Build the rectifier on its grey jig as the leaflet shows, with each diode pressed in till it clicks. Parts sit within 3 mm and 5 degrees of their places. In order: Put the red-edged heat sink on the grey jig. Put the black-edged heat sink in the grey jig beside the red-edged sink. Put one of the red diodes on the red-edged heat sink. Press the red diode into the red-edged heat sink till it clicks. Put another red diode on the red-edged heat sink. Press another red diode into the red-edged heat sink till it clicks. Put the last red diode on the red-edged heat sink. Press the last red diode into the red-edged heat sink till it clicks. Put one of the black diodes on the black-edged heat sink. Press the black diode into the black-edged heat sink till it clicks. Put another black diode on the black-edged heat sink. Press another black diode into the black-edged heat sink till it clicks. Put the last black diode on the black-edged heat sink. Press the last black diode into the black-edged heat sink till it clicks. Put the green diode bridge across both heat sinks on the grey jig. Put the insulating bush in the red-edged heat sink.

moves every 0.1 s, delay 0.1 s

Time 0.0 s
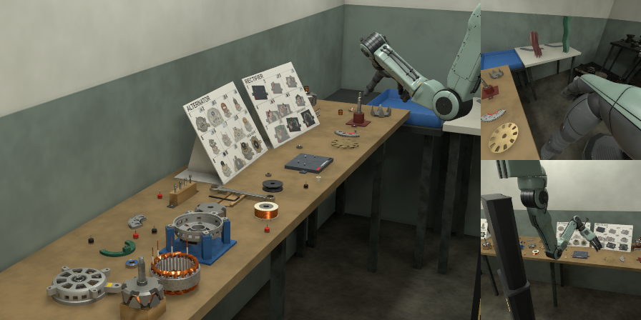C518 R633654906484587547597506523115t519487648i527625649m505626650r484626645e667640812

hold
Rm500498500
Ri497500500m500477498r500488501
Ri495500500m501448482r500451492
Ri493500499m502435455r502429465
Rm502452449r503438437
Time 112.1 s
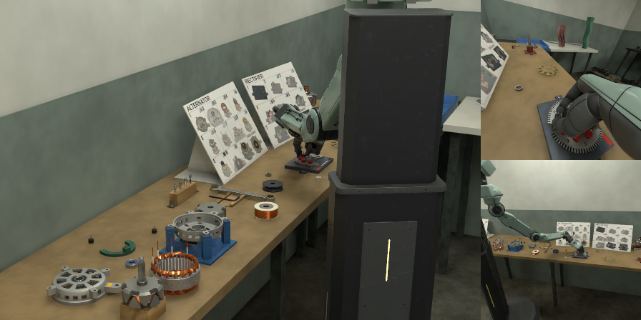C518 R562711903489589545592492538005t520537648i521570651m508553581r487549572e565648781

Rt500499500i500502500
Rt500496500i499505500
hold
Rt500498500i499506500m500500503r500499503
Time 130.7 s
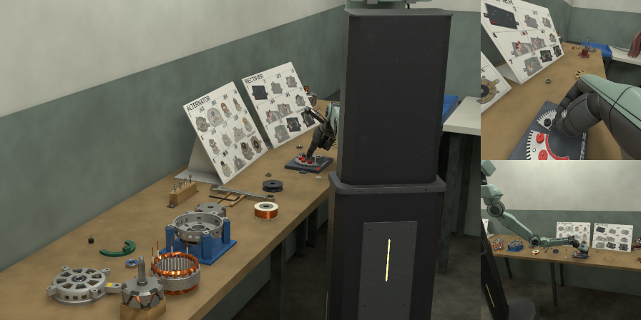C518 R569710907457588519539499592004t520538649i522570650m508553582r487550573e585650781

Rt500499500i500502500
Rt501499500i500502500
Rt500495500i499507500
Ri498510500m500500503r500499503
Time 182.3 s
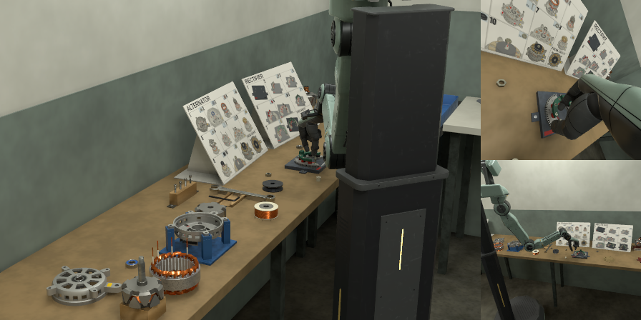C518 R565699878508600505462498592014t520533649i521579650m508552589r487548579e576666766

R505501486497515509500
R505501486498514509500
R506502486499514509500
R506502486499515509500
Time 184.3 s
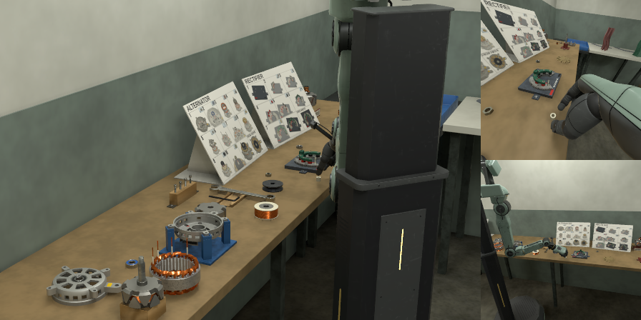C518 R573707849461589525551498586014t520533649i521579650m508552589r487548579e575675723

hold
hold
R499503504
R497506508
R496511510
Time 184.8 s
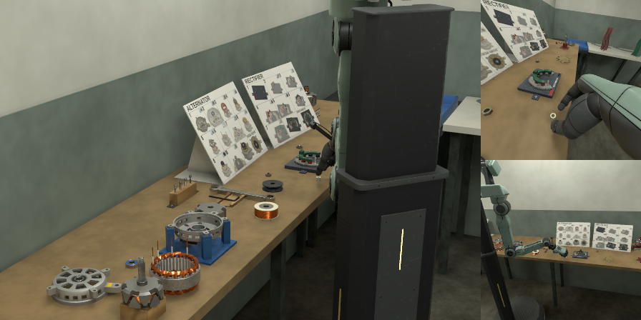C518 R573707850462589525551498586014t520533649i521579650m508552589r487548579e575675723

R496514510
R497514506
R499511502
R500507500
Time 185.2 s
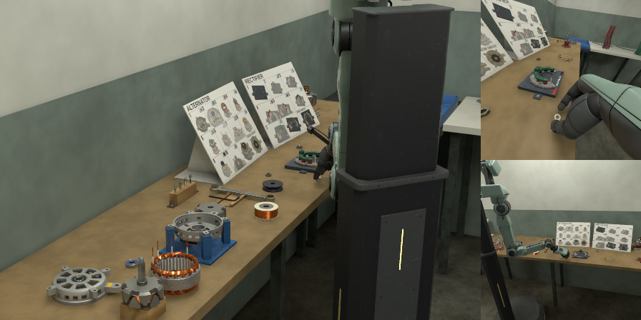C518 R571713854462589525551498586014t520533649i521579650m508552589r487548579e576675726

R500504500
R500502500
hold
hold
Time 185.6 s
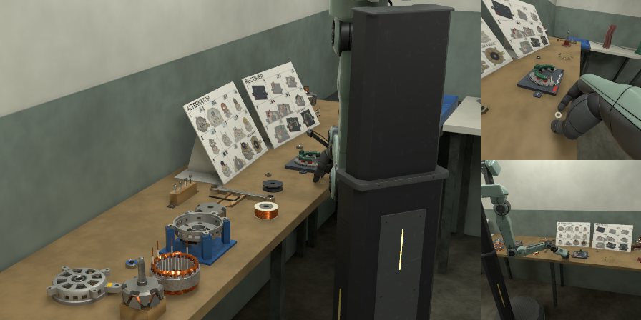C518 R571716854462589525551498586014t520533649i521579650m508552589r487548579e576675726

Rt500504500i500497500
Rt499505500i500496500
Ri500496500
Rt499505500i500496500
Rt499504500i500496500
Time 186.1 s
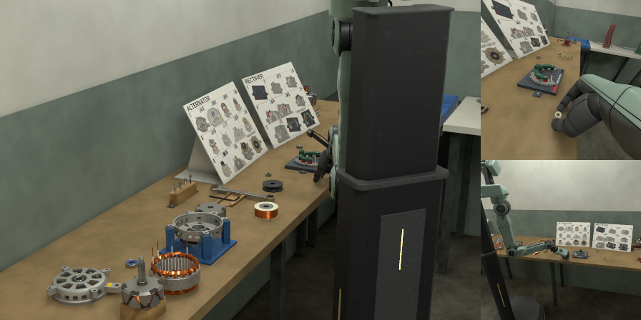C518 R571716854461589525551498586008t520536649i521576650m508552589r487548579e576675726

Rt499505500i500496500
Rt499505500i500495500
Rt499506500i501495500
R500501501t499504499i500497499
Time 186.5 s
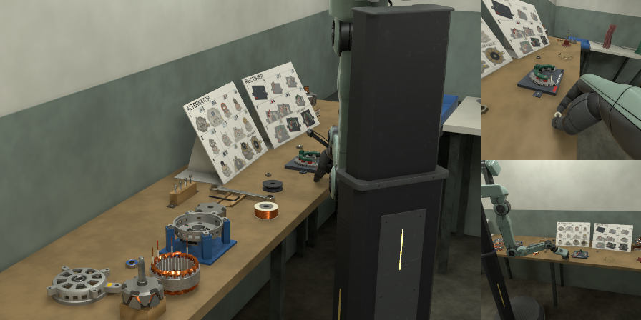C518 R571715854461589525551498586004t520540649i521572651m508552589r487548579e576675726

Rt500508497i501494497m500500497r500501497
R500499501i501493497m500500496r500500496
R500496501t500510497i502491498
R500491501t500507498i501494499m500500496r500500497
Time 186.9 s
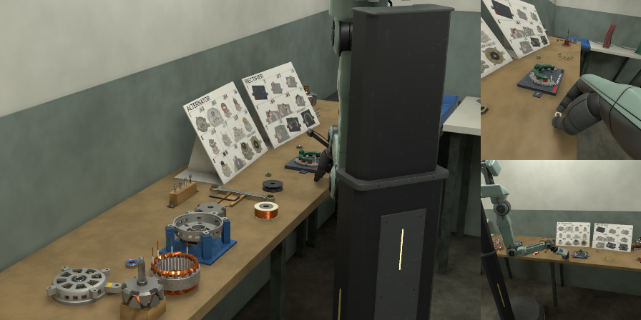C518 R571715854462589525551498586002t520541649i521571650m508553587r487549577e576675726

R500487502t500505499i501495499m500500496r500500497
R500483508500502500500m500500496r500501497
R500479516500505500500r500501498
R499478525500507500500i500495499
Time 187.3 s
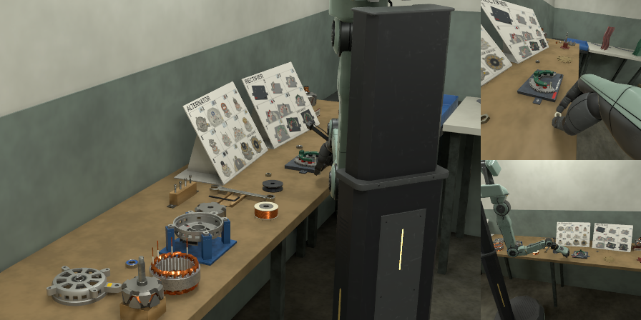C518 R572709857462589527554498584003t520540649i522571650m508553582r487549573e576675728

R499478533500509500500
R499480538500510500500
R499484539500510500500t501507498i501493498
R499491535500509499500t501508498m500500499r500501499
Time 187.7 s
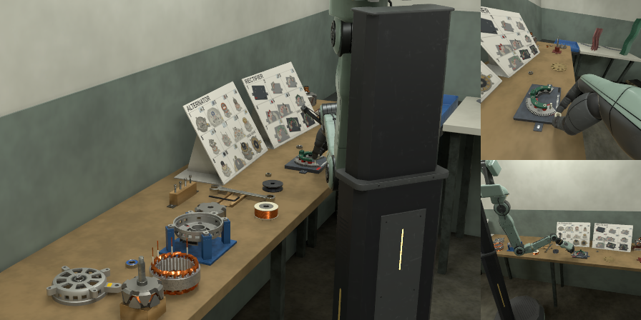C518 R571700872466589532565498576002t520540649i521571651m508553581r487550572e575673743

R500498529500506499500i501492498m500501498r500501498
R500504519500504500500t501509497i501491497m500500497r500501497
R500508509t501509498m500500497r500501497
R500508502t501508498i501492497m500501497
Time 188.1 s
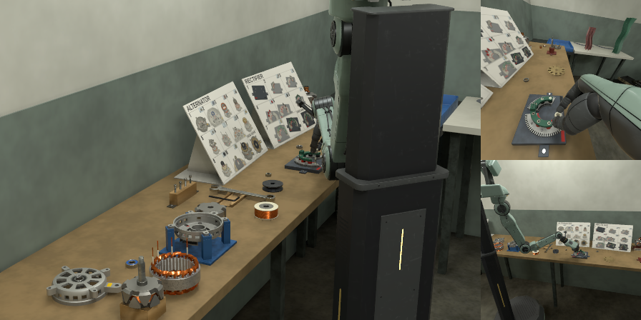C518 R571700883469589534571498570002t520541649i521571651m508553579r487551570e574670755

R500505500t501506499i501495499m500501499
R500503499t501505499i501496499m500500502r500499502
Rm500499503r500499503
R500500500m500499504r500499503
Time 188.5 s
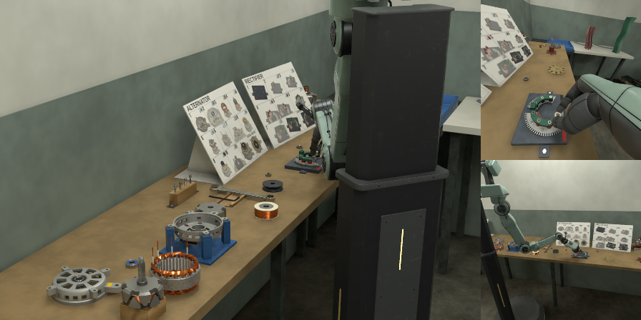C518 R571702883469589534571498570003t520541649i522572651m508553578r487551570e574670756

hold
hold
R500502500
R500504499501500499500
R500504499
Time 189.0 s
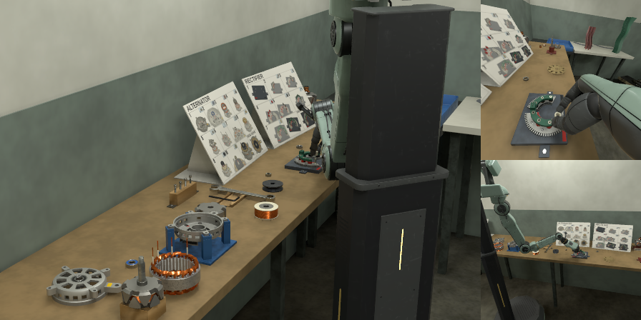C518 R571702884469589534571498570003t520540649i522571651m508553582r487550572e574670755

R500503500
R500503500r500499501
R500503500
R500504500
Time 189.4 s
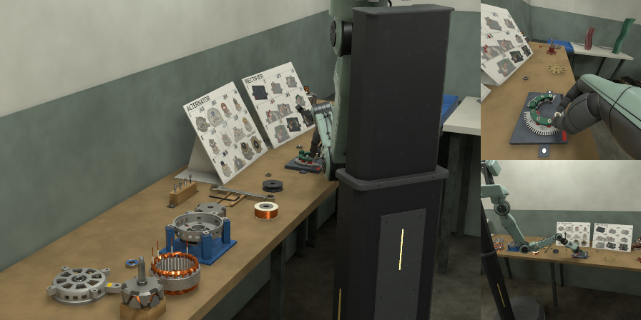C518 R571704883470589535571497570003t520540649i522571651m508553582r487550572e574670755

R500505500
R500507500
R500508500
R500508500
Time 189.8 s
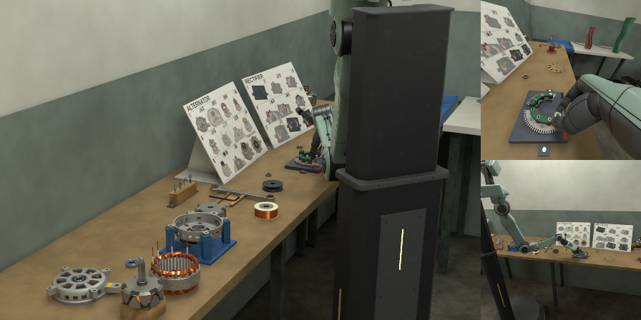C518 R571706883470589535571497570003t521540649i522571651m508553582r487549573e574670754

R500508500
R501507500
R501505500
R500503500
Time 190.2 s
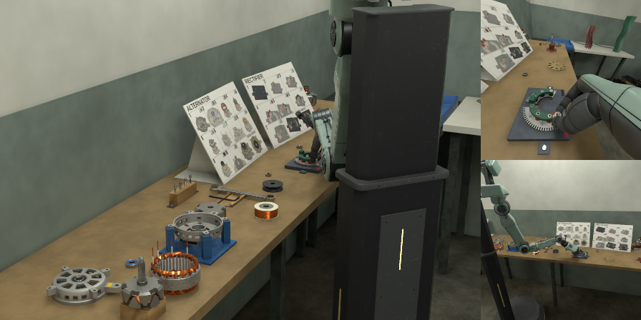C518 R571709883470589535571497570003t521540649i522571651m508553582r487549573e574671754

hold
hold
Rt500503499i500497499
Rt499500500i500499500
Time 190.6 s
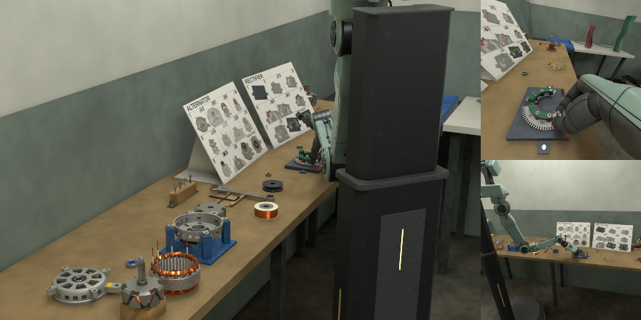C518 R572710883470589535571497570003t521540649i522571651m508553582r487549573e574671754

Rt500499500i500501500
Rt500499500
Rt500498500i500501500
Rt500498500i500501500
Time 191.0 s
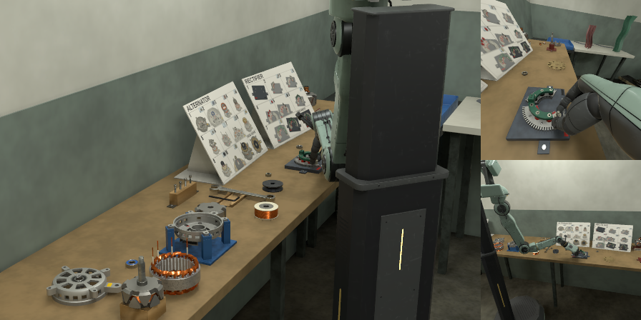C518 R572710883470589535571497570004t521540649i522573651m508553582r487549573e574671754

Rt500494500i500505500
Rt499493500i499505500m500500503r500499503
Rt498493500m500499504r500499505
Ri499502499m500498505r500499506
Rm500499504r500500504
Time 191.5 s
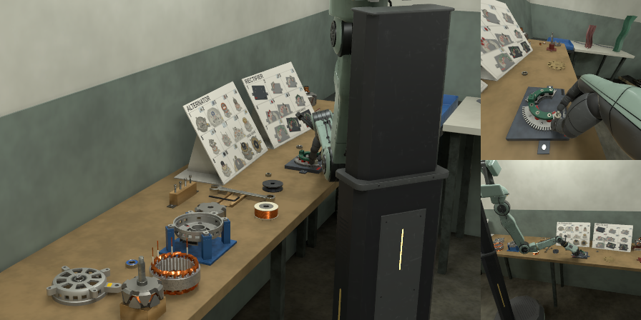C518 R572710883470589535571497570012t521534649i521578651m508552584r487548575e574671754

Rt500501500m500500503
Rm500501502
Rt500503500m500501502r500500501
hold
hold
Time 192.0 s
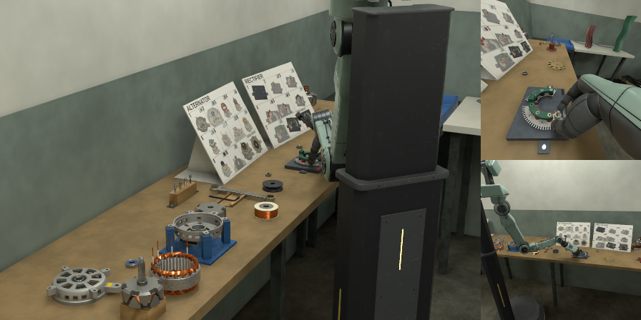C518 R572710883470589535571497570013t520533649i521578650m508552589r487548580e574671754

Ri500499500
R500498500t500497499i499503500
R500492500t500493499i499506500
R500485499t500490499i499510500
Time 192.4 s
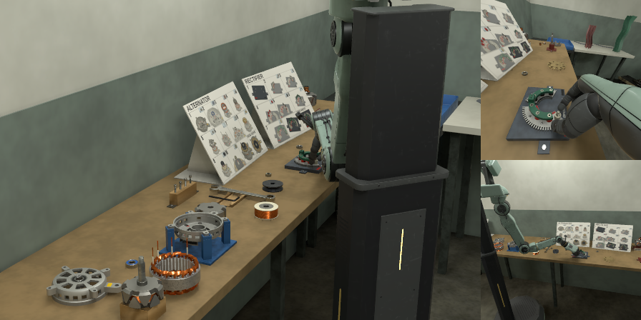C518 R572710883470589535571497570013t519534649i521579650m508552590r487548580e574671754

R500476498t500489500i499511500
R500469494t500489500i499512500
R500463486i500508500
R500461479t500495500
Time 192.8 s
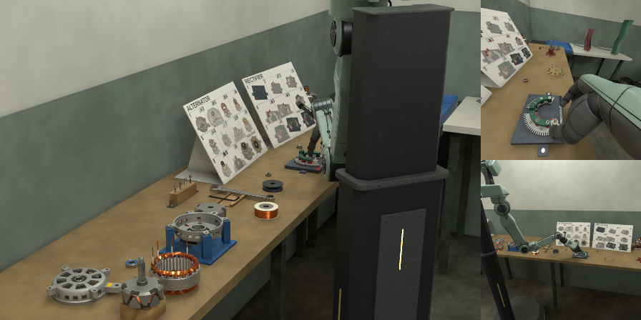C518 R572698881470589535571496570034t519520648i519593650m508552590r487548580e574671754

R500464475499500500500
R500470475
R501478477
R501488481
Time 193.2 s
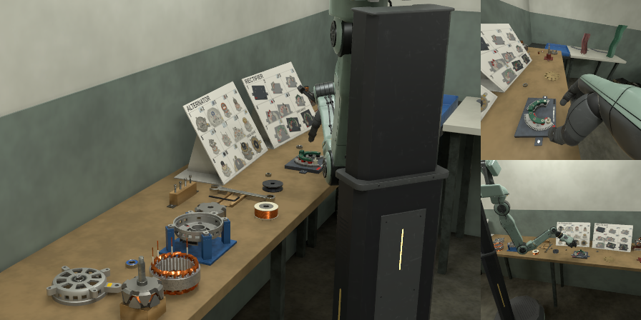C518 R572684872470589535572496570038t519517648i520595650m508552590r487548580e574672750

R500499488
R500506494
R500505498
hold
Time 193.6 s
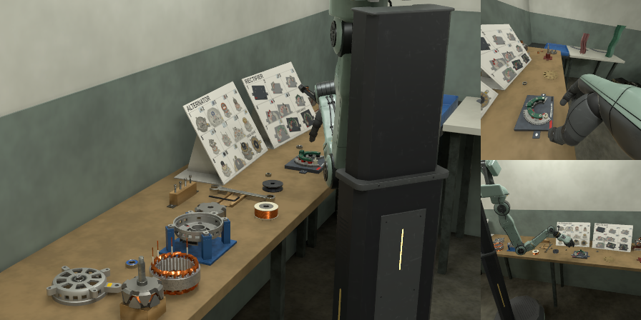C518 R572682866470589535571497570038t519517648i520595650m508552590r487548580e574673745

R500501500
hold
hold
hold
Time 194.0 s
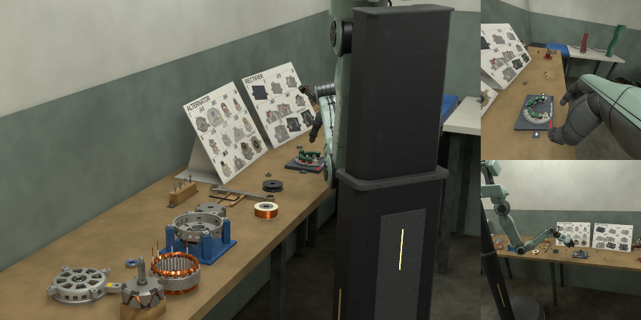C518 R572683866470589535571497570038t519517648i520595650m508552590r487548580e574673745

hold
hold
hold
hold
